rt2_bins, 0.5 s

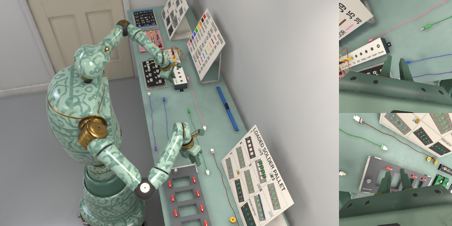R 494 -311 173, 28 -19 -94, 54 -77 32, 26. L 495 305 172, 29 18 -94, -54 -78 -32, 22. Base. Camera 278 -1158 1448, 9 68 -73, 98 -18 -5

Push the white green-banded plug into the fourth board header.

0 128 128 128 128 128 128 195 128 128 128 128 128 128 204 143 87 128
